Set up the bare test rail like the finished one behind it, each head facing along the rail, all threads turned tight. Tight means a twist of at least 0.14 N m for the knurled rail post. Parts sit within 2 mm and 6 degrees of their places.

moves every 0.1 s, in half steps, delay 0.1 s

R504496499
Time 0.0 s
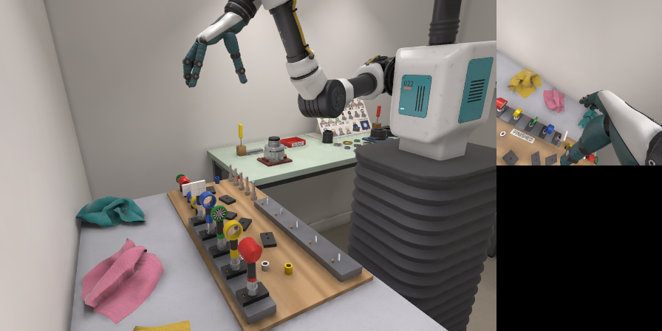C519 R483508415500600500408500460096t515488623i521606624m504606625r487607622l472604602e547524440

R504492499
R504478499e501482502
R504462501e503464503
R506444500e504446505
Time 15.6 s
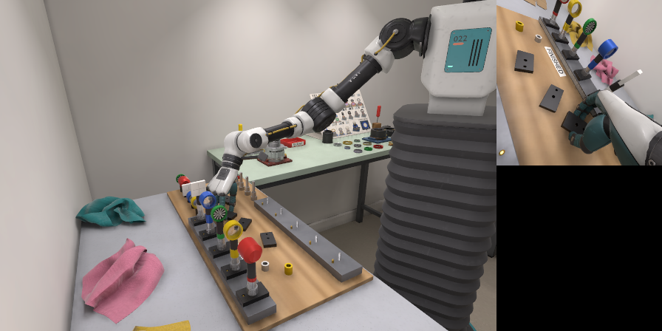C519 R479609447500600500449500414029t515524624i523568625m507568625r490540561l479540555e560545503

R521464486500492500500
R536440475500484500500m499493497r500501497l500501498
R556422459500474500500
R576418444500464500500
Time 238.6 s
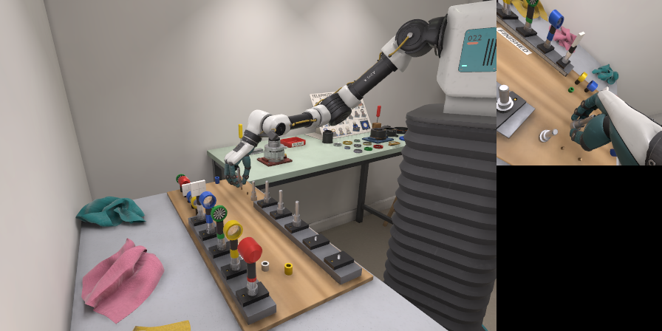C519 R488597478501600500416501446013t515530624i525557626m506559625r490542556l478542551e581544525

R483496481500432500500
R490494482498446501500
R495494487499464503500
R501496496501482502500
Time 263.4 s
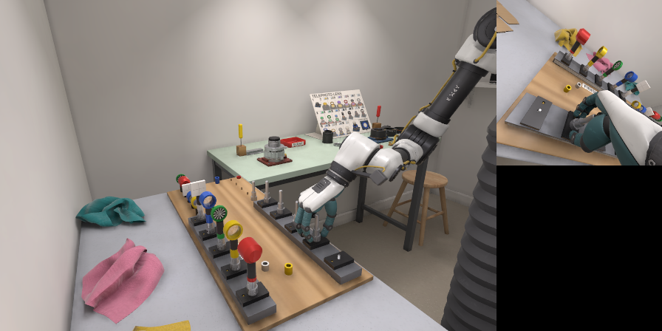C519 R538599401499600501407500464027t515526624i523568625m506568625r490541563l478540557e623562458

R502498499499398498500r500500502l500500501
R500496500499402498500
R500498500499406498500l501500501
R500496500499408498500r500499501
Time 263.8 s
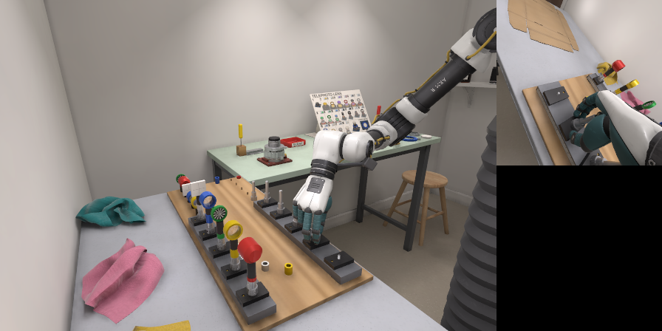C519 R538600401499600501452500412027t515526624i523568625m506568625r490541565l478540558e612551472

R502498499499408498500
R502496499499404498500l500499501
R502496499499400498500
R502496499499396498500
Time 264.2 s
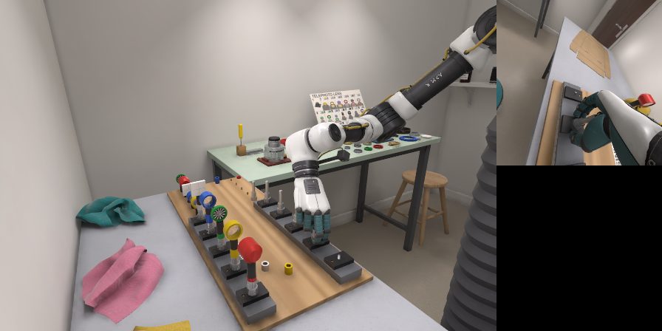C519 R538600401499600500515500401027t515526624i523568625m506568625r490540566l479539559e601546466

R502498499500394500500
R504496499502398499500
R506494498502414499500
R506494498501440497500
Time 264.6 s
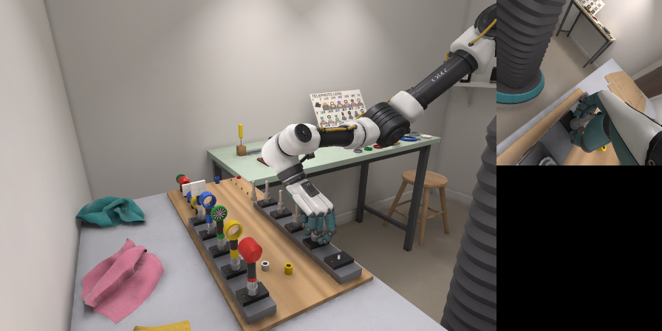C519 R537600401499600499574500433027t515526624i523568625m506568625r490540566l478539560e592543443

R505494502502468499500
hold
R505496502
hold
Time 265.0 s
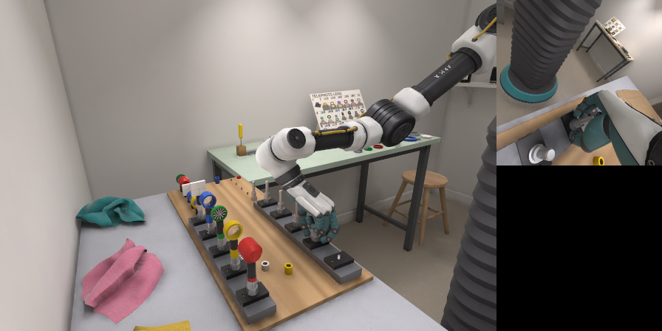C519 R538600401500600499586500450027t515526624i523568625m506568625r490540566l478539560e589539433

hold
hold
R502496499500502500500t500505500i500495500m500495500
R503496501500504500500
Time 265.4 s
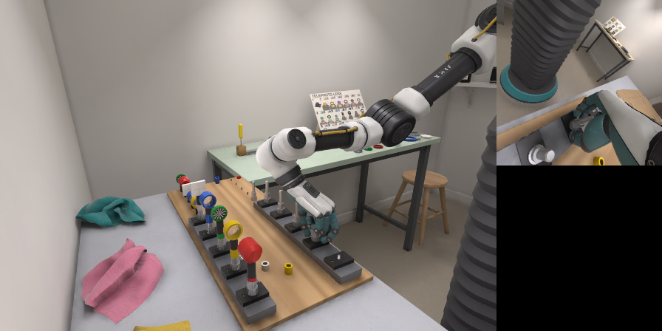C519 R538600401500600500586500449026t515526624i523567625m506567625r490540566l478539560e589539433

R503494501500506500500i500495500m500495500
R504496501500506500500t500499500i500495500m500495500
R504496501500506500500i500495500m500495500
R504496501500510500500i500499500m500495500
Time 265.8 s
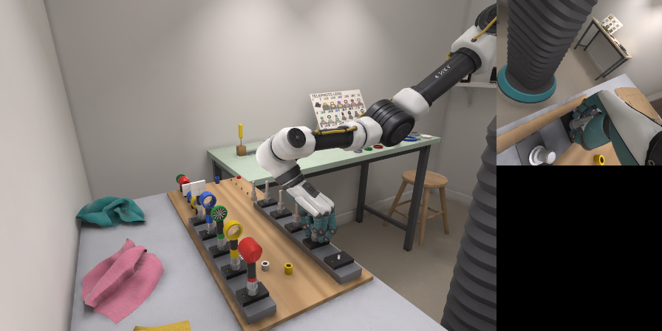C519 R538600401500600500585500447018t514529624i523562626m506562625r490540566l478539560e589539434

R503496501500522500500t501502500i500498500m500499500
R501496502501538502500t501508498i500496498m500498498r500500499l500500499
R501498504501568502500t502513497i499493498m500496497r500500497l501500497
R501498502501596502500t502514496i499492497m499493496
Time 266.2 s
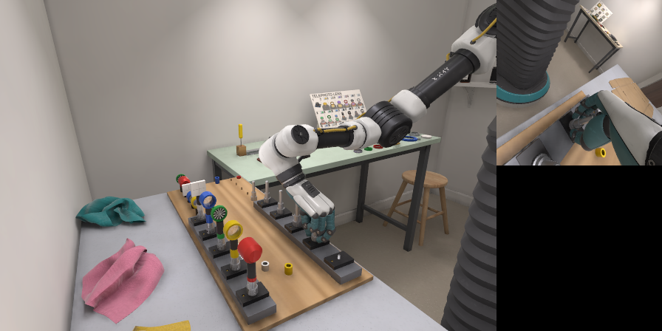C519 R538600400500600500576500435016t514529624i524561626m506560626r490540566l478539560e591541439

R503496501498608501500r500500497l501501497
R504496501498608501500t502511497r500500497l501501497
R504496501498602501500i498492497r500500497
R504496499498596501500t503511497r500500497l500500498
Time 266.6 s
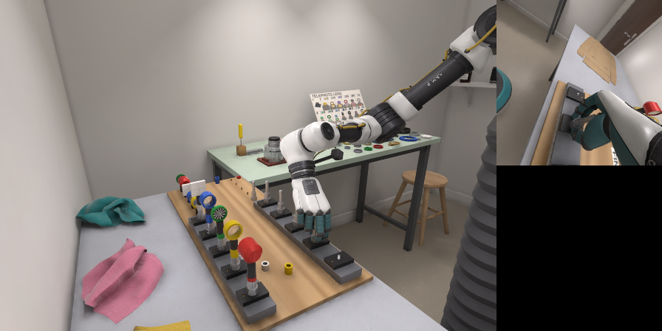C519 R537600401500600501509501400013t513531624i524560625m506559624r490540562l479540555e599546462

R504496499498594501500m500494498r500500497l500500498
R504496499498594501500
R504496499498592501500r500501497l500501498
R504496499501596502500
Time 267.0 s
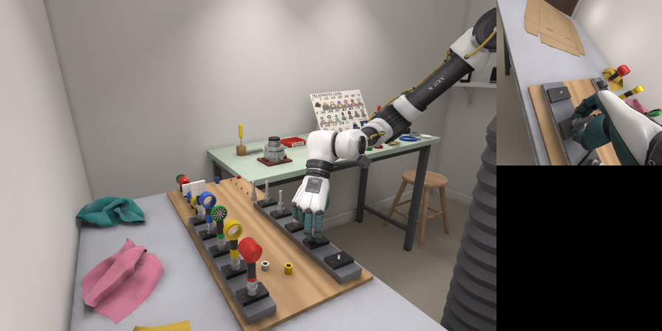C519 R537600401501600500448500415013t513531624i524560625m506559625r490540559l479540553e609549472

R504496499501602502500
R504496499501608502500
R501496497500614500500r499501499l500501499
R501496497502616499500
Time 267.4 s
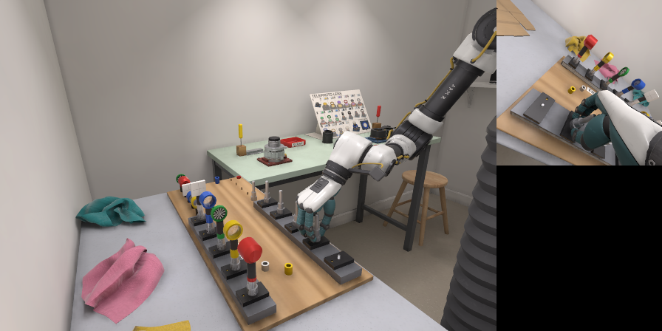C519 R538600401500600499409500459013t513531624i524560625m506559625r490541557l479541552e621560463

R503496497502616499500
R503496497503616501500t504512497r500502499
R501496497503616501500
R501496497502616499500
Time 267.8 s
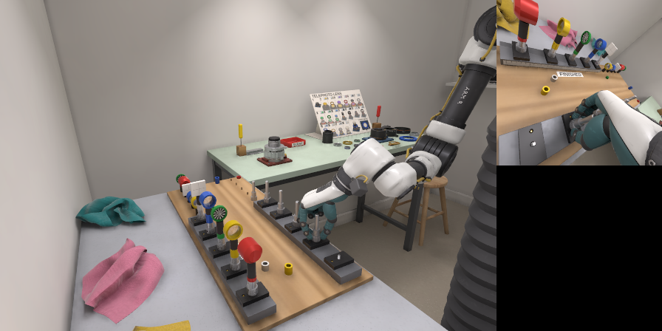C519 R538600401500600499411500545013t514531624i524560625m506559625r490542556l478542551e625565439

R503496497502616499500
R503496497502604499500
R501496497502584499500
R502496499502554499500
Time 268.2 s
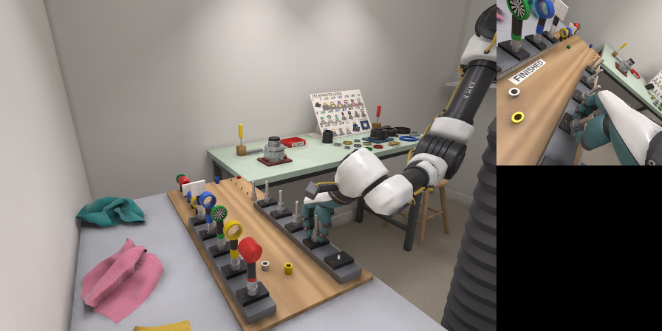C519 R538600401500600499458500591013t514531624i524560625m506559625r490543556l478542551e617559421

R502494499502526499500
hold
hold
R502496499500482500500t503509498i499494499m500496499
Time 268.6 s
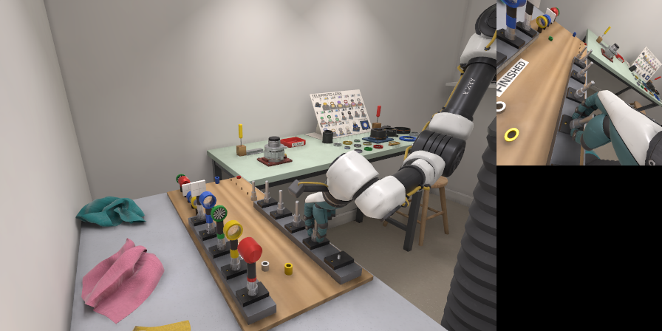C519 R538600401500600500481500598013t514531624i524560625m506559625r490543556l478542551e612555416

R501496497498460501500t501503500i500498500m500499500
R501496497498426501500t500499500i500501500m500501500
R501496497500402500500t500497500i500503500m500503500
R502498499501386502500t500495499i500504499m500504499
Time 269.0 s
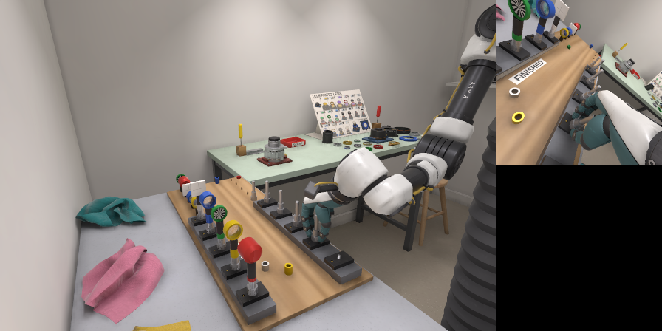C519 R538600401501600500449501586016t514530624i524561626m506560625r490543556l478542551e617559421

R502498499501382502500t500496500
R504498501500382500500t500499500m500502500
R504496499500382500500i500503500m500504500r500498504l500498504
R502496499498384501500t501501500r500499504l500499503
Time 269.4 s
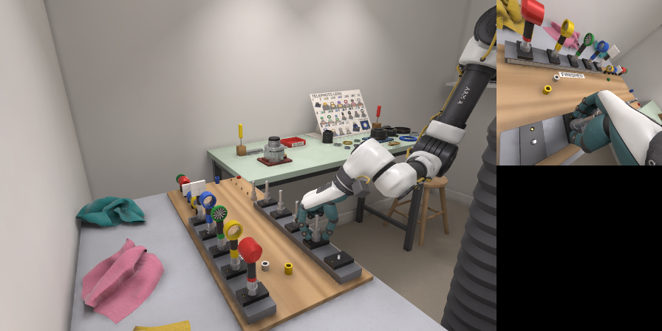C519 R538600401500600501403500523023t514526624i524565625m506564625r490543556l478542551e625565439

R502496499498384501500m501503500r500498507l501498506
R502498499498388501500
R504498499500390500500r500500504l500500503
R502498499499396498500r500500502l500500502
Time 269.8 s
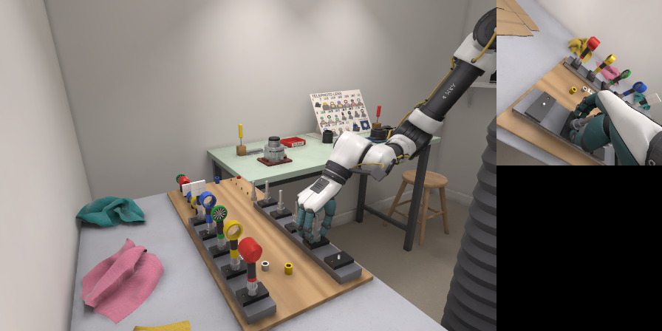C519 R538600401500600500410500456025t514527624i524567625m506567625r490541562l479539557e621560462

R502496499499402498500r500500502l500500502
R500496500499408498500
R500496500499408498500r500500502
R500498500499406498500
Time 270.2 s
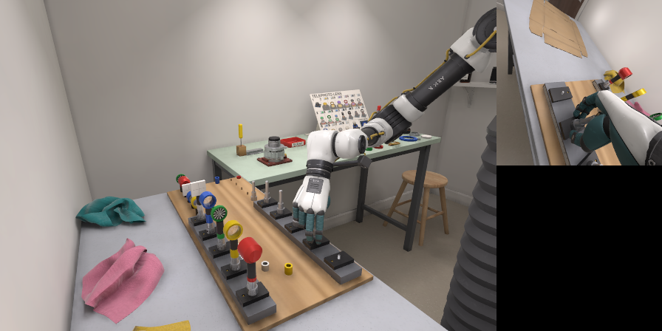C519 R538600401499600501466501406025t515527624i524567625m507567625r490541565l478539559e609549472

R502496499499404498500
R502496499499400498500
R502496499500396500500
R504498499500392500500
